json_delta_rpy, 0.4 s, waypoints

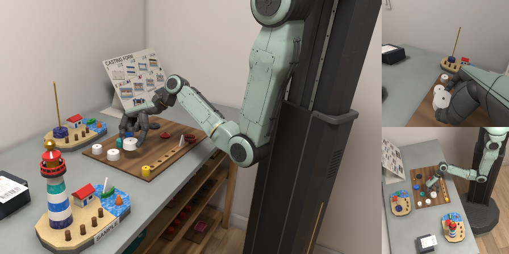R 300 -402 85, 35 20 -92, 50 -87 0, 29, tips 19 21 149, 19 86 150, 8 52 79, -14 49 71. Base. Camera 692 549 634, -51 -74 -43, -84 54 6

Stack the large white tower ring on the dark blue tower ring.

{"arm": {"position": {"x": 40.6, "y": -58.6, "z": 67.6}, "rotation": {"roll": 0.3, "pitch": -0.4, "yaw": -0.9}, "grip": 0.12, "thumb": {"thumb_x": 1.0, "thumb_y": 20.6, "thumb_z": -4.0}, "index": {"index_x": 2.6, "index_y": -19.8, "index_z": -4.8}, "middle": {"middle_x": 0.0, "middle_y": 1.0, "middle_z": -2.7}, "ring": {"ring_x": 0.0, "ring_y": 0.9, "ring_z": -2.3}}, "base": {"forward": -0.1, "left": 0.0, "turn_left": 0.0}}
